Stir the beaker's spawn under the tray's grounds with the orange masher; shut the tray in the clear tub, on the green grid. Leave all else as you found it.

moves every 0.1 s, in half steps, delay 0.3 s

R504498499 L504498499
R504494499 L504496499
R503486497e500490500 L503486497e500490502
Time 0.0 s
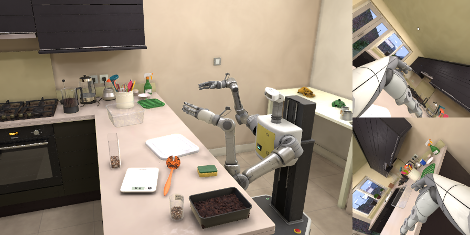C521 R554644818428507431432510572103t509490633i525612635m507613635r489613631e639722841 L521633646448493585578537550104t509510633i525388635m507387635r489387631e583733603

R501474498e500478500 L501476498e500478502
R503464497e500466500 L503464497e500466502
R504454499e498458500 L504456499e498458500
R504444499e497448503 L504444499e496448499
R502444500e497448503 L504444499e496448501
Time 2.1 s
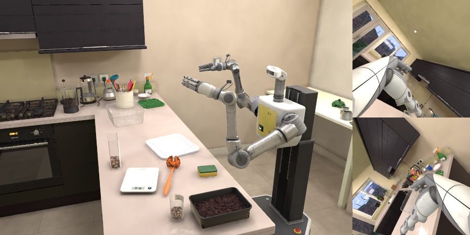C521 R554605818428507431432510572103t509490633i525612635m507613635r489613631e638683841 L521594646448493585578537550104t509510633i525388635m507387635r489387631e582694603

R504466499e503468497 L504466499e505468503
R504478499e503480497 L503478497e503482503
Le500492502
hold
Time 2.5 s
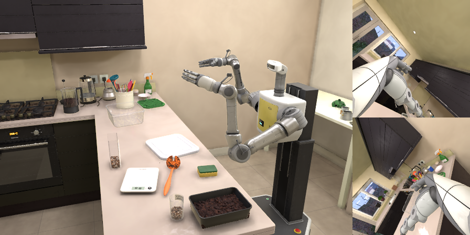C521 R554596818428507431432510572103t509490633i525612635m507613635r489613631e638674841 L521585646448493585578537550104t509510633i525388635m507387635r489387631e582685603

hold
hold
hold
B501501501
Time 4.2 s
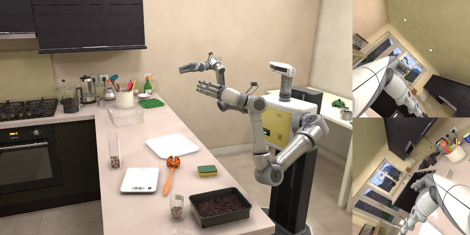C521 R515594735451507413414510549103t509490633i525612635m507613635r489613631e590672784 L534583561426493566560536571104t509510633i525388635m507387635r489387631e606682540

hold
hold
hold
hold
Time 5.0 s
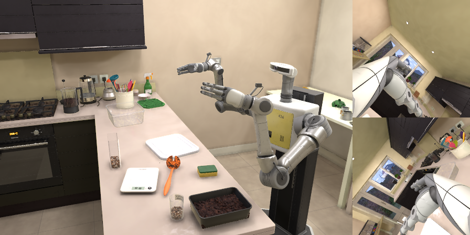C521 R513594730453507412412510547103t509490633i525612635m507613635r489613631e586672779 L536583556424493565558536573104t509510633i525388635m507387635r489387631e609683536

L501508487500500498500t501496501i500504501m500504500r500504500
L500518475499498494500t501493501i500507501m500507500r500507500
L495538454498498490500t501491500i500509500m500510500r500510500
L491554434499496486500t500499500i500503500m500501500r500505500
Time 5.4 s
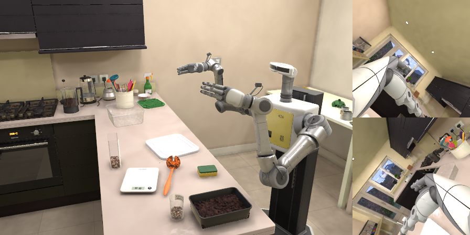C521 R513594730453507412412510547103t509490633i525612635m507613635r489613631e586672779 L536583557424493565558537573104t509510633i525388635m507387635r489387631e609683536

L488566423498496484500t500489501i500504501m500503500r500505500
L485570419498494482500t500499500i500501500r500501500
L483572420497494480500t500498499i500502499m500505500r500503500
L484572422497496480500t500501499
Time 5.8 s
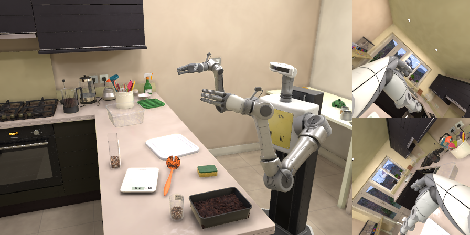C521 R513594731453507412412510547103t509490633i525612635m507613635r489613631e586672779 L534590549423499564559534573089t510502634i525397636m506396635r489396631e614685531

L482572422497496480500t500497500i500501500
L480574423497496480500t501480500i500511501m500507500
L480574423497496478500t500500499i500502500m500501500
L480574425495494479500t499505499
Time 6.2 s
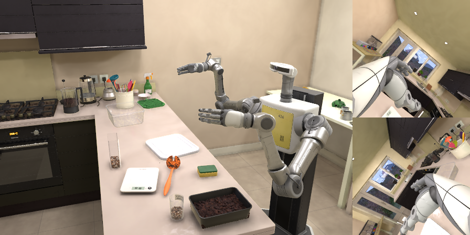C521 R513594730453507412412510547103t509490633i525612635m507613635r489613631e586672779 L530606532421510561561527574083t511499634i525399635m506399635r489399631e623689525

L480574425495494481500
L478576425497494480500i500498500
L478574423497496480500
L478574425497496480500
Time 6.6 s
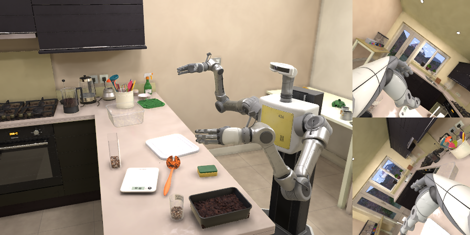C521 R513594730453507412412510547103t509490633i525612635m507613635r489613631e586672779 L525622517422523559563520575076t511494634i525402636m506402635r489400631e630689520

L480574425497494480500
L478574425497494478500
L478574425495494479500
L478572425495494481500
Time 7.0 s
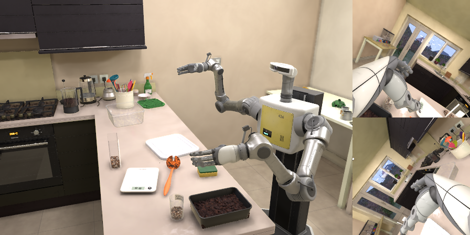C521 R513594730453507412412510547103t509490633i525612635m507613635r489613631e586672779 L520638501425534556563512577081t511498633i525400636m506401635r489400631e633687517

L479572427495494481500
L480566433498494482500
L486548450497496486500
L490530467498498490500
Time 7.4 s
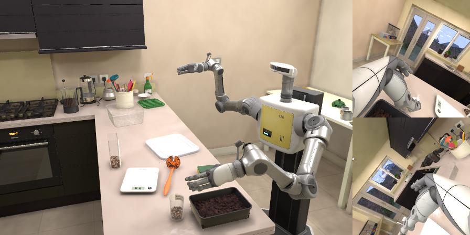C521 R513594730453507412412510547103t509490633i525612635m507613635r489613631e586672779 L515654486429546553562505578081t511498633i525400636m506401635r489400631e632682514

L498512484
L501502496
hold
L502498500500498500500
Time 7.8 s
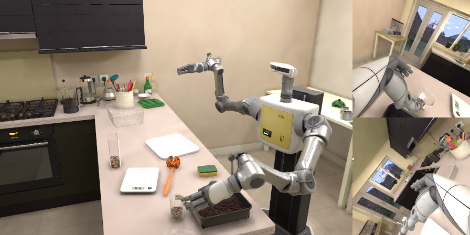C521 R513594730453507412412510547103t509490633i525612635m507613635r489613631e587672779 L512666475433554551561500579081t511498633i525400636m506401635r489400631e629676514

hold
hold
hold
L504498501
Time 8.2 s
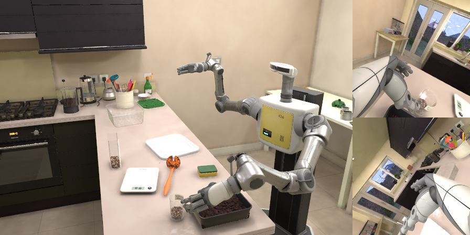C521 R513594730453507412412510547103t509490633i525612635m507613635r489613631e587672779 L511666474433555550560500580081t511498633i525400636m506401635r489400631e628676514

L499504506
L493514512500502500500
L480530527500506500500
L465550545498510500500
L457564553498510500500
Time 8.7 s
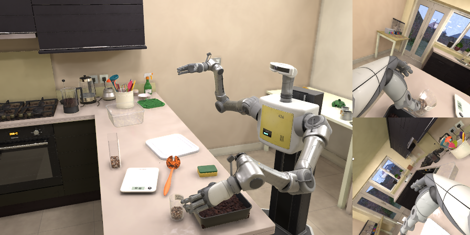C521 R513594730453507412412510547103t509490633i525612635m507613635r489613631e587672779 L511666474433555550560500580081t511498633i525400636m506401635r489400631e628676514

L455564554500508500500
L460556547500506500500
L466546539
L474532529
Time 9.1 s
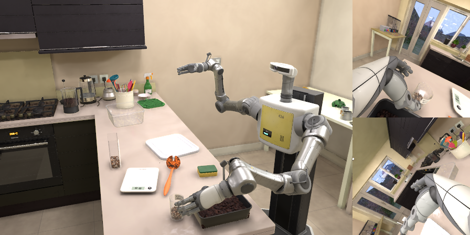C521 R513594730453507412412510547103t509490633i525612635m507613635r489613631e587672779 L505676483436556553564500577081t511498633i525400636m506401635r489400631e625680518

L484520518
L492510508
hold
hold
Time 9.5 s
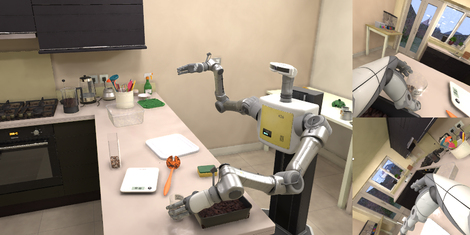C521 R513594730453507412412510547103t509490633i525612635m507613635r489613631e586672779 L497686491438556555566500575081t511498633i525400636m506401635r489400631e620683524

hold
hold
hold
L506496501
hold
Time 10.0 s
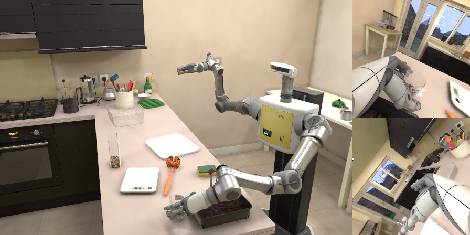C521 R513594730453507412412510547103t509490633i525612635m507613635r489613631e586672779 L495687492438556555566500575081t511498633i525400636m506401635r489400631e619684525

L506496499
L504498499
hold
Lt500497500i500501500m500501500r500501500
Lt501494501i500504500m500505500r500505500
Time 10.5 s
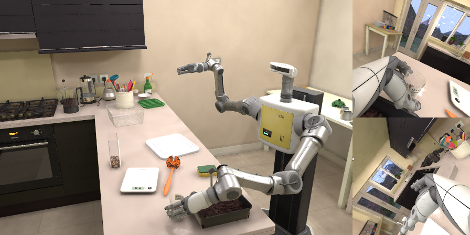C521 R513594730453507412412510547103t509490633i525612635m507613635r489613631e586672779 L496687492438556555566500575081t511498633i525400636m506401635r489400631e620684525

Lt501493501i500504500r500505500
Lt501495500i500504500m500505500r500505500
Li500504500m500505500r500505500
Lt500497500i500504500m500505500r500505500
Lt501496500i500504500m500505500r500505500
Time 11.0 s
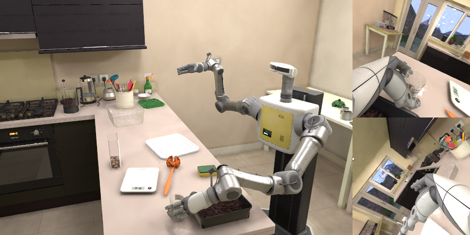C521 R513594730453507412412510547103t509490633i525612635m507613635r489613631e586672779 L496687492438556555566500575071t512491634i525404636m506405635r489404631e620684525

Lt501496500i500504500m500505500r500505500
Lt501496500i500505500m500505500r500505500
Lt501496500i500505500m500505500r500505500
Lt501496500i500505500m500505500r500505500
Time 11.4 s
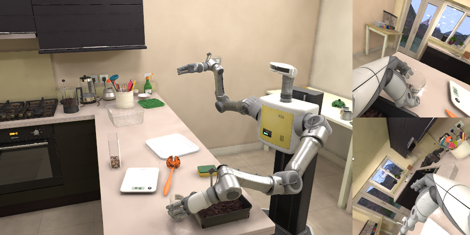C521 R513594730453507412412510547103t509490633i525612635m507613635r489613631e586672779 L496687492438556555566500575061t512487634i525409636m506411635r489411631e620684525

Lt500501500i500505500m500501500r500505500
Li500505500r500505500
Li500505500m500499500r500505500
Li500505500r499500500
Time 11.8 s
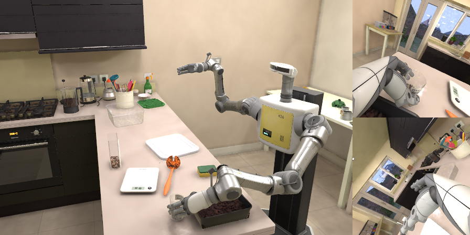C521 R513594730453507412412510547103t509490633i525612635m507613635r489613631e586672779 L496687492438556555566500575053t513485634i525415636m506416636r489417631e620684525

Lt500498500i500501500m500501500r499500500
Lt501491499i500503499m500503499r500501500
Lt501484499i499506499m500505499
Lt501481498i499510498m500505499r501503499
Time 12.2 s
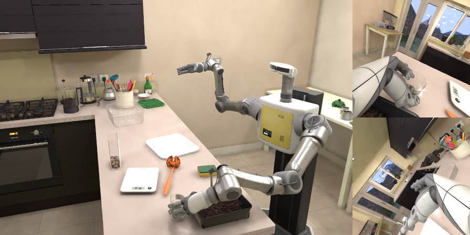C521 R513594730453507412412510547103t509490633i525612635m507613635r489613631e586672779 L496687492438556555566500575053t512487634i525420636m506415636r488420631e620684525

Lt501482498
Lt501482497i499512498m500506499
Lt501482497
Lt501482497
L504496499t501481497
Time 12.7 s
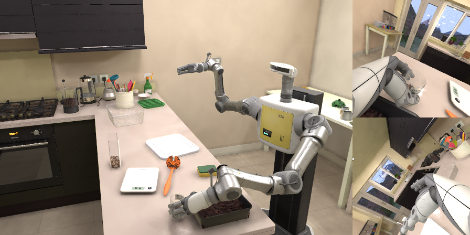C521 R513594730453507412412510547103t509490633i525612635m507613635r489613631e586672779 L496687492438556555566500575049t513484634i525420635m506418635r489420631e620684525

L504486499t501481497r500502500
L504472499t501481497
L504448499t501481497
L504424499t501481497r500503500
L506404499t501481497
L510398498t501481497
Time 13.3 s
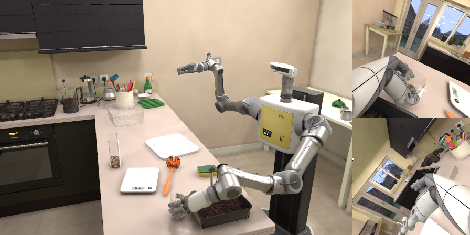C521 R513594730453507412412510547103t509490633i525612635m507613635r489613631e586672779 L496685492438556555566500575049t513484634i525420635m506418635r489420631e619683524

L528410496493500497500t501481497
L550426492486500493500t501481497r500503499
L576452490478498487500t501481497e544492461
L594470488474496484500t501481497
